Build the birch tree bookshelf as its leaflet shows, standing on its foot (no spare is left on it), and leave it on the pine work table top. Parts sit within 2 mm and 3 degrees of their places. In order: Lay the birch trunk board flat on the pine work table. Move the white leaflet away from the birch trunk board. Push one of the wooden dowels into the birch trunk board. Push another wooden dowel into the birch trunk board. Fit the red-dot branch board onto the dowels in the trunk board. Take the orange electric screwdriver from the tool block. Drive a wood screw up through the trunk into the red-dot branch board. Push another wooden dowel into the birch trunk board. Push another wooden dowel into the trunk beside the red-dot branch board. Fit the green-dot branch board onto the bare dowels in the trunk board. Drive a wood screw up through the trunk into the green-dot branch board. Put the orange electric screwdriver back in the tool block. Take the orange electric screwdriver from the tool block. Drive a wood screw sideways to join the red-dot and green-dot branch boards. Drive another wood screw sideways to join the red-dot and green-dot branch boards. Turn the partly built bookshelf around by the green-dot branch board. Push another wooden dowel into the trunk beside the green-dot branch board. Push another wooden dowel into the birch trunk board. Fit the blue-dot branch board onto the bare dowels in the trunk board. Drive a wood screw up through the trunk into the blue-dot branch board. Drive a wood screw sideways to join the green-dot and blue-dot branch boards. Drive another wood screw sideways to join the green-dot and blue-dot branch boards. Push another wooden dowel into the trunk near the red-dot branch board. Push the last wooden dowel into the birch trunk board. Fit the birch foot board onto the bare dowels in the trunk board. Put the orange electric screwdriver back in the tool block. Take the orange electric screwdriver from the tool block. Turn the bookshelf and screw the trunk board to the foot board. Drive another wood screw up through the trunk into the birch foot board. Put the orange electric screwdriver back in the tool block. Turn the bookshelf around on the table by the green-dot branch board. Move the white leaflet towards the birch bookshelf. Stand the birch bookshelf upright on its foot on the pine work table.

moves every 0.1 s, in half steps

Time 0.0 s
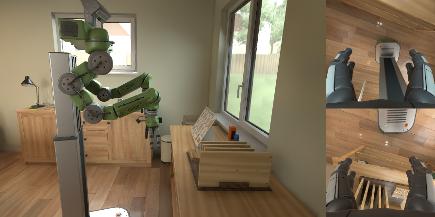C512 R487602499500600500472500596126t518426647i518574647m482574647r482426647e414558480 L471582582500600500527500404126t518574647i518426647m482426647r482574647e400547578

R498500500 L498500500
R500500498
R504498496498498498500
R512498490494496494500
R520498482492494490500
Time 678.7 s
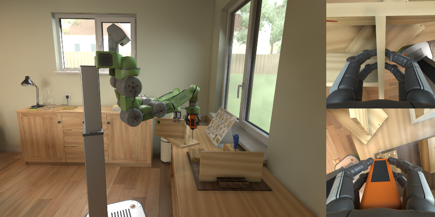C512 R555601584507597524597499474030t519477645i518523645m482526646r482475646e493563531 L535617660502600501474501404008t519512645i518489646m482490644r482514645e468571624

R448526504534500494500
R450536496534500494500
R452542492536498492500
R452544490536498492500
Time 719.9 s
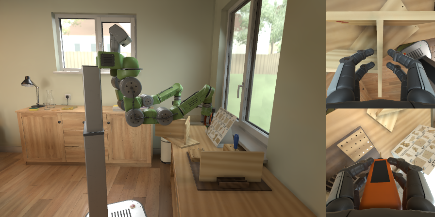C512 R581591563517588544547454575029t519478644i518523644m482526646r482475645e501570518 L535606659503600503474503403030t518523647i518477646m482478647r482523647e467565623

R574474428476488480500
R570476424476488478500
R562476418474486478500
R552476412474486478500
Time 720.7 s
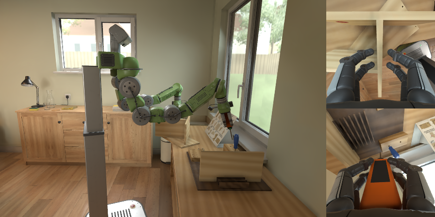C512 R602581526538591517517476596029t519478644i518523645m482526646r482475645e513565511 L535606659503600503474503403030t518523647i518477646m482478647r482523647e467565623

R484468402472486478500
R474468404472486478500
R468466410474486480500
R466470420476486482500
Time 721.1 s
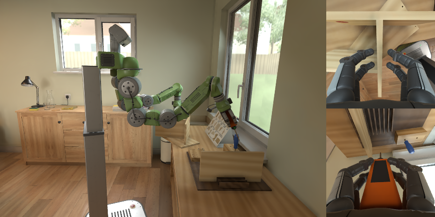C512 R597575506551586505504492600029t519478644i518523645m482526646r482475645e507570505 L535606659503600503474503403030t518523647i518477646m482478647r482523647e467565623

R472476440482490486500
R480484462488494492500
R488490482
hold
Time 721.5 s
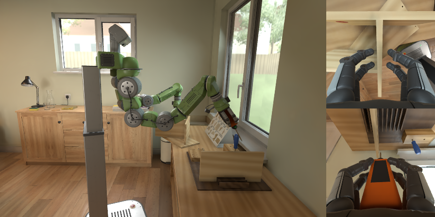C512 R594572498556583501500500600029t519478644i518523645m482526646r482475645e504573502 L535606659503600503474503403030t518523647i518477646m482478647r482523647e467565623

Rt499534482i501451469m501449469e510510500
hold
hold
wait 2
R496494500
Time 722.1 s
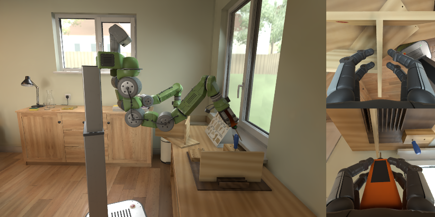C512 R594572498555583501500500600029t519478644i518523645m482526646r482475645e504574502 L535606659503600503474503403030t518523647i518477646m482478647r482523647e467565623

R492492500 L498500502
hold
L496500500
hold
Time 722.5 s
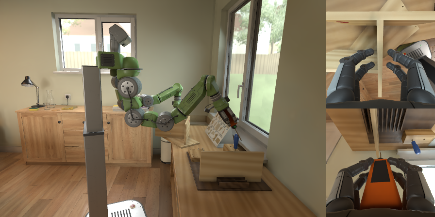C512 R594572498555583501500500600029t519478644i518523645m482526646r482475645e504574502 L535606659503600503474503403030t518523647i518477646m482478647r482523647e467565623

hold
hold
Lt500505502i500495502m500494502r500505502
Lt500520504i500480504m500480504r500520504
Lt500534503i500462503m500462503r500538503
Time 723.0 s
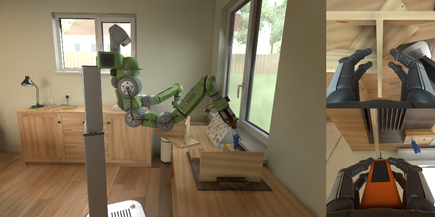C512 R594572498555583501500499600029t519478644i518523645m482526646r482475645e504574502 L535606659503600503474503403052t518534650i518466649m482467650r482533650e467565623

Lt500541499i500456499m500456498r500544498
Lt500534496i500466496m500466496r500534496
hold
hold
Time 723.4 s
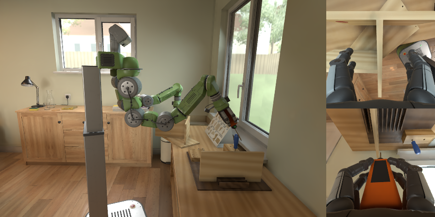C512 R594572498555583501500499600029t519478644i518523645m482526646r482475645e504574502 L535606659503600503474503403126t518574647i518427647m482427647r482573647e467565623

Lr500502499
Lt500496500i500501500m500501500r500499500
L500496488500508500500t500487500i500507500m500507500r500493500
Ri501451468m501449469r501550469 L502492474500516500500i500512500m500511500r500489500
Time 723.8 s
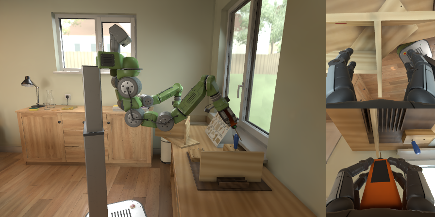C512 R594572498555583501500500600029t519478644i518523645m482526646r482475645e504574502 L535606657503600503470503405120t518566647i518431647m482431647r482569647e467565622

L508490458500526500500t500490499i500511499m500511499r500490499
L512490448500532500500t500494499i500511499m500510499r500490499
L516492442500536502500t500495500i500511500m500510500r500490500
L520494442500536502500t500495500i500512500m500512500r500488500
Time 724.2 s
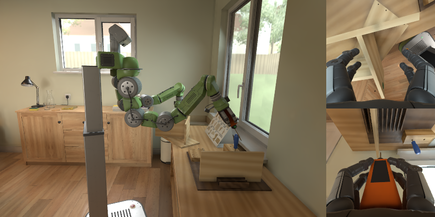C512 R594572498555583501500499600029t519478644i518523645m482526646r482475646e504574502 L538604646503600502449504414097t518557647i518445646m482444647r482556647e468565618

L524496440500536502500t500495500i500513500m500512500r500488500
L526498436500536502500t500494500i500512496m500511498r500489499
L524500432500538500500t500493500i500512491m500512492r500488493
L522502430500538500500t500492500i500513485m500513487r500488488
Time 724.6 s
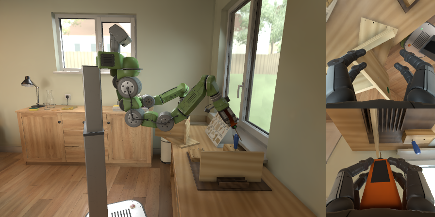C512 R594572498555583501500500600029t519478644i518523645m482526646r482475646e504574502 L544604634502600502430503429076t518551647i518459643m482457644r482543645e471564613

L518506428500536500500t500491498i500512488m500512486r500488485
L516510426500536500500t500491494i500511493m500511491r500489490
L512516426500536502500t500491491i500510498m500510496r500489495
L506520426500536502500t500490487i500510499m500510499r500490499
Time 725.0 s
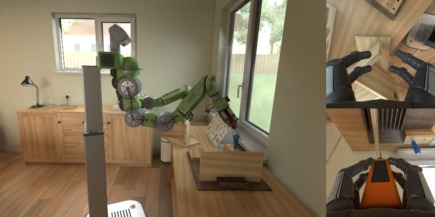C512 R594572498555583501500499600029t519478644i518523645m482526646r482475646e504574502 L548607617501600503412502453048t518538640i518475631m482473631r482527631e473566606

Re502496500 L498524428500536500500t500489489i500511499m500512499r500488499e502526470
L492526428500536500500t500490493i500506499m500506499r500494499
L488532430500538500500t500492498i500505500m500505500r500494500
R496494502500500498500 L486534430500538500500t500494500i500503500m500504500r500496500
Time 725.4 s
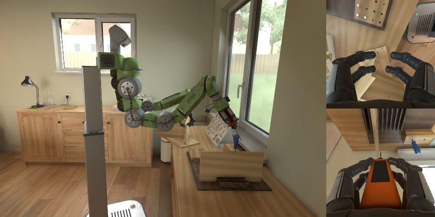C512 R594572498555583501500499600029t519478644i518523645m482526646r482475646e504573502 L548612603502600503403503475029t518527631i518482631m482481630r482519630e472571600

L482542434500536502500t500495500m500503500
L482544436500536502500t500493500
L482546440500536502500t500494500
Ri501451468m501449469r501550469 L486548442500536500500t500494500
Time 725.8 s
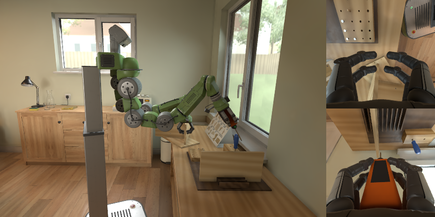C512 R594572498556583501500499600029t519478644i518523645m482526646r482475646e504574502 L544623587501600503400501505018t518519631i518484631m482484631r482516631e469577594

Ri501451468m501449469r501550469 L488550444500536500500t500499499i500502499m500503499r500498499
Ri501451468m501449469r501550469 L490550446500536500500t500497498i500507497m500507497r500493497
Ri501451468m501449469r501550469 L494548452500536500500t500498500i500499500m500500501r500501500
Ri501451468m501449469r501550469 L496546458500532500500i500498501m500498501r500502501
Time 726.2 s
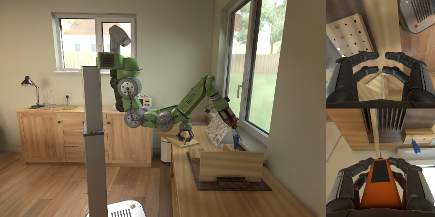C512 R594572498556583501500499600029t519478644i518523645m482526646r482475646e504574502 L543634576501600503405500531013t518516630i518487629m482487630r482513629e468583590

Ri501451468m501449469r501550469 L496534468500524500500
Ri501451468m501449469r501550469 L496522478500516500500
Ri501451468m501449469r501550469 L496510490500510498500
Ri501451468m501449469r501550469
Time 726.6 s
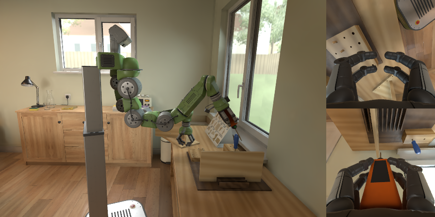C512 R594572498556583501500499600029t519478644i518523645m482526646r482475646e504574502 L543638572502600504409500541015t518515631i518485631m482485631r482515631e467585588

Ri501451468m501449469r501550469
Ri501451468m501449469r501550469
Ri501451468m501449469r501550469
R496490500i501451468m501449469r501550469 L498492500
R496480502i501451468m501449469r501550469e508488500 L498482500e506490500
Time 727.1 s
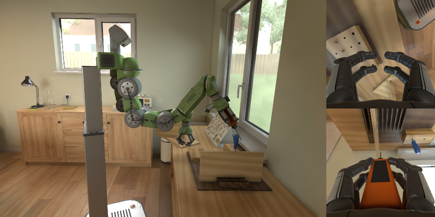C512 R594571498556583501500499600029t519478644i518523645m482526646r482475646e504574502 L543638572502600504409500541015t518515631i518485631m482485631r482516631e467585588

R496474502t499534483i501451468m501449469r501550469e508482500 L498476500e504486500
R496480502i501451468m502449469r501550469e504486500 L498484502e504486502
Ri501451467m502449469r502550469e502492500 L496494502e502490502
Ri501451467m502449469r502550468e500496500 Le502494502
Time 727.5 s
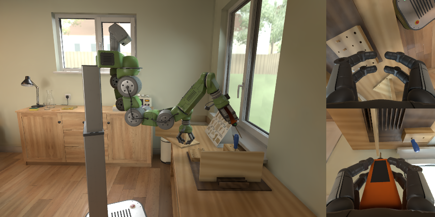C512 R594568498556583501500499600029t519478645i518523645m482526646r482475646e504571502 L543635572502600504409500541015t518515631i518485631m482485631r482516631e467583588

Ri501451467m502449469r502550468
Ri501451467m502449469r502550468
Ri502451467m502449469r502550468
Ri502451467m502449469r502550468 B501496502
Ri502451467m502449469r502550468 B503487505
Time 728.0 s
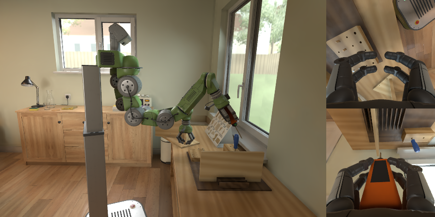C512 R594568498556583501500499600029t519478645i518523645m482526646r482475646e505571502 L543635572502600504409500541015t518515631i518485631m482485631r482516631e467583587

Ri502451467m502449469r502550468 B505476510
Ri502451467m502449469r502550468 B508465515
Ri502451467m502449469r502550468 B510456519
Ri502451467m502449469r502550468 B512449522
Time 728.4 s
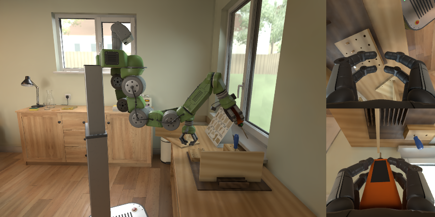C512 R603568494556583503496500600029t519478645i518523645m482526646r482475646e514571494 L549635566502600503407501537015t518515631i518485631m482485631r482516631e473583578

Ri502451467m502449469r502550468 B513445524
Ri502451467m502449469r502550468 B514444525
Ri502451467m502449469r502550468 B513445524
Ri502451467m502449469r502550468 B512449522
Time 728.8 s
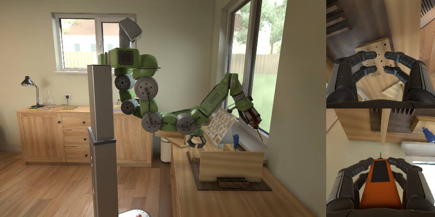C512 R621569486555583507489499599029t519478645i518523645m482526646r482475646e531571481 L562635555501600504405500531015t518515631i518485631m482485631r482516631e484583562

Ri502451467m502449469r502550468 B510456519
Ri502451467m502449469r502550468 B508465515
Ri502451467m502449469r502550468 B506474511
Ri502451467m502449469r502550468 B503486507
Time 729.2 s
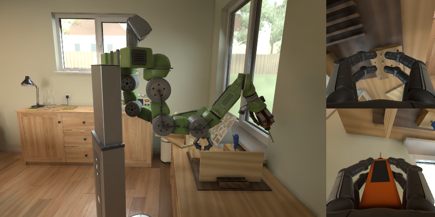C512 R632569482555583510484499599029t519478645i518523645m482526646r482475646e543571473 L570635548501600504404500526015t518515631i518485631m482485631r482516631e492583552

Ri502451467m502449469r502550468
Ri502451467m502449469r502550468
Ri502451467m502449469r502550468
Ri502451467m502449469r502550469
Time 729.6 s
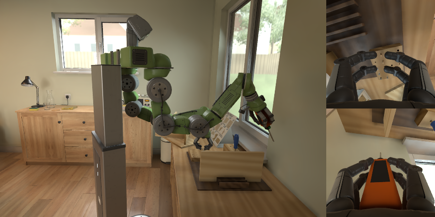C512 R632568484555583510483500599029t519478645i518523645m482526646r482475646e543571473 L570635548501600504403501526015t518515631i518485631m482485631r482516631e493583551

Ri502451467m502449469r502550469
Ri502451467m502449470r502550469
Ri502451467m502449470r502550469
Ri502451467m502449470r502550469
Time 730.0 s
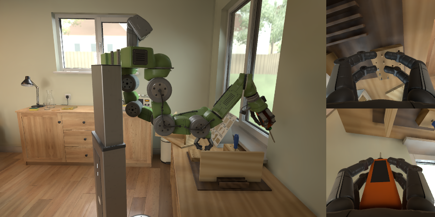C512 R633569483555583510483499599029t519478645i518523645m482526646r482475646e543571472 L571635547501600504403500526015t518515631i518485631m482485631r482516631e493583551

Ri502451467m502449470r502550469
Ri502451467m502449470r502550469
Ri502451467m502449470r502550469 L498502500
Ri502451467m502449470r502550469 L498516502
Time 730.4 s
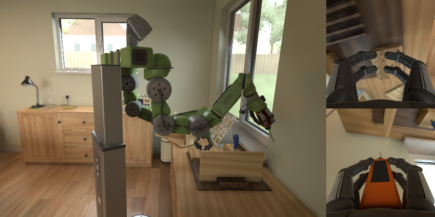C512 R632568483555583510483499599029t519478645i518523645m482526646r482475646e543571472 L570635548501600504403500526015t518515631i518485631m482485631r482516631e493583551

Ri502451467m502449470r502550469 L496530506
Ri502451467m502449470r502550469 L496536508
Ri502451467m502449470r502550469 L496536506
Ri502451467m502449470r502550469 L494530502
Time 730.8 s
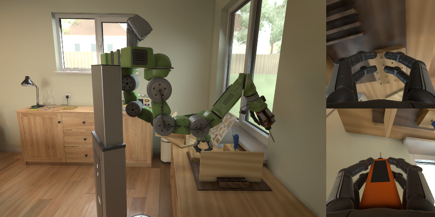C512 R633568483555583510483499599029t519478645i518523645m482526646r482475646e543571472 L570643549501600504403500526015t518515631i518485631m482485631r482516631e492585551

Ri502451466m502449469r502550468 L494522500
Ri502451466m502449469r502550468 L496510500
Ri502451467m502449470r502550469 L498502500
Ri502451467m502450470r502550469
Ri502451467m502450470r502550469
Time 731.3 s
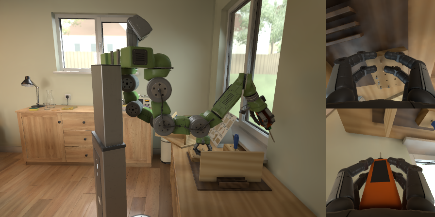C512 R633568483555583510483499599029t519478645i518523645m482526646r482475646e543571472 L570646549501600504403500526015t518515631i518485631m482485631r482516631e492586551

Ri502451467m502449470r502550469
Ri502451467m502449470r502550469 L496502500498498500500
Ri502451466m502449469r502550468 L496508500
Ri502451466m502449469r502550468 L494512500
Ri502451467m502450470r502550469 L494514502
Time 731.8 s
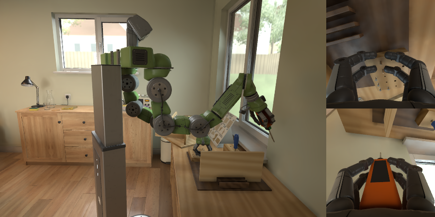C512 R632568483555583510483499599029t519478645i518523644m482526646r482475646e543571472 L570647549501600503403500525015t518515631i518485631m482485631r482516631e492587551

Ri502451467m502450470r502550469 L496512500
Ri502451467m502450470r502550469 L498508500
Ri502451466m502449469r502550468 L498506500500500500500
Ri502451466m502449469r502550468
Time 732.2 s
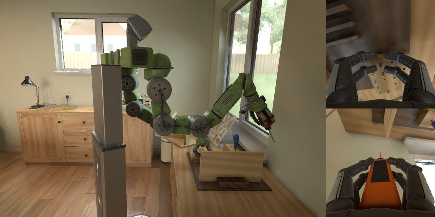C512 R632568483555583510483499599029t519478645i518523645m482526646r482475646e543571472 L570650549501600503403500525015t518515631i518485631m482485631r482516631e492587551

Ri502451467m502450470r502550469
Ri502451467m502450470r502550469
Ri502451467m502450470r502550469 Lt500495500i500505500m500505500r500495500
Ri502451466m502449469r502550468
Ri502451466m502449469r502550468 L496500502t500495500i500505500m500505500r500495500
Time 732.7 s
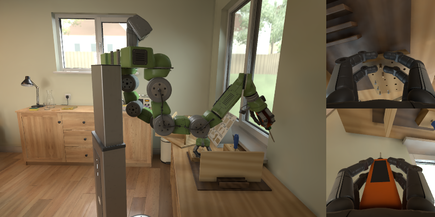C512 R632568483555583510483499599029t519478645i518523645m482526646r482475646e543571472 L570650549501600503403500525008t518512631i518487631m482487631r482513631e492587551

Ri502451466m502450469r502550468 Lt500496500i500505500m500505500r500495500
Ri502451467m502450470r502550469 Lt500497500i500505500m500505500r500495500
Ri502451467m502450470r502550469 L498498500t500497500i500505500m500505500r500495500
Ri502451467m502450470r502550469 Lt500496500i500505500m500501500r500499500
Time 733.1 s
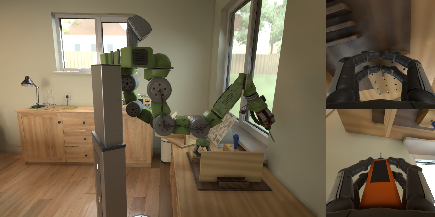C512 R632568483555583510483499599029t519478645i518523645m482526646r482475646e543571472 L570650549501600503403500525000t518508631i518493631m482492631r482508631e492587551

Ri502451466m503450469r502550468 Lt500500499i500502499m500503498r500497498
Ri502451466m503450469r502550468 L496496500t500498497i500504496m500506496r500494496
Ri502451466m503450469r502550468 L498492500t500500498i500502497m500504497r500496497
Ri502451467m503450470r503550469 L498486500r500496498
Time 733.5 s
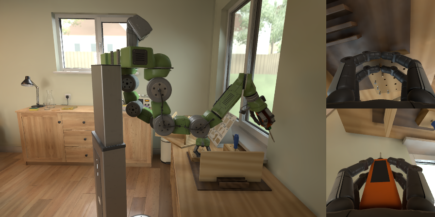C512 R633568483555583510483499599029t519478645i518523644m482526646r482475646e543571472 L570650549501600503403500525000t518507630i518494630m482492631r482508631e492587551

Ri502451466m503450470r503550469 L498482502
Ri502451466m503450470r503550469 L496482502
Ri502451466m503450470r503550469 L496482500
Ri502451466m503450470r503550469 L496486500
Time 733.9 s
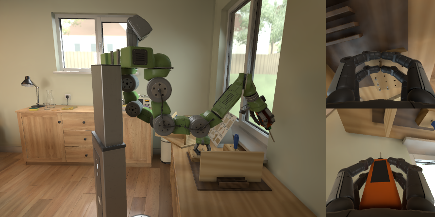C512 R632568483555583510483499599029t519478645i518523644m482526646r482475646e543571472 L569646549501600503403500525000t518508630i518494630m482492631r482508631e491586551

Ri502451466m503450470r503550469 L498488500
Ri502451466m503450470r503550469
Ri502451466m503450470r503550469
Ri502451466m503450470r503550469
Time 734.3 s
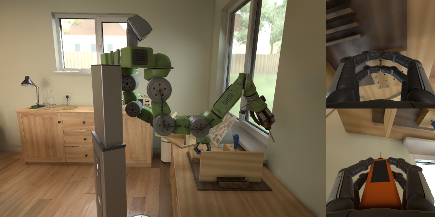C512 R633568483555583510483499599029t519478645i518523644m482526646r482475646e543571472 L570645549501600503403500525000t518508630i518494630m482492631r482508631e492586551

Ri502451466m503450470r503550469
Ri502451466m503450470r503550469
Ri502451466m503450470r503550469
Ri503451466m503450470r503550469
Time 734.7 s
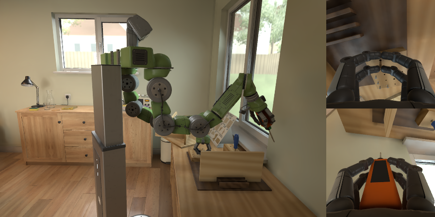C512 R632568483555583510483499599029t519478645i518523644m482526646r482475646e543571472 L570645549501600503403500525000t518508630i518494630m482492631r482508631e492586551

Ri503451466m503450470r503550469 L498480502
Ri503451466m503450470r503550469 L498454502
Ri503451466m503450470r503550469 L498426500
Ri503451466m503450470r503550469 L496408500
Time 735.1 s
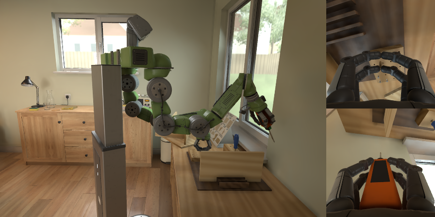C512 R633568483555583510483499599029t519478645i518523644m482526646r482475646e543571472 L570637549501600503403500525000t518508630i518494630m482492631r482508631e492583551

Ri503451466m503450470r503550469 L496396502
Ri503451466m503450470r503550469 L498390502
Ri503451466m503450470r503550469 L498390502
Ri503451466m503450470r503550469 L498394504500498502500
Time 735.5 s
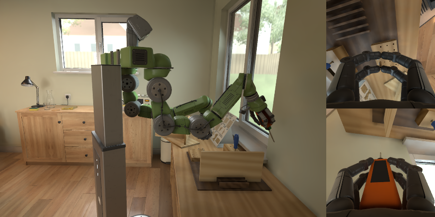C512 R632568483555583510483499599029t519478645i518523644m482526646r482475646e543571472 L570615549502600503403501525000t518508630i518494630m482492631r482508631e494572551

Ri503451466m503450470r503550469 L498408512500494502500
Ri503451466m503450470r503550469 L498426524500486502500
Ri503451466m503450470r503550469 L498452540500478502500
Rt498534483i503451466m503450470r503550469 L498476554500470502500
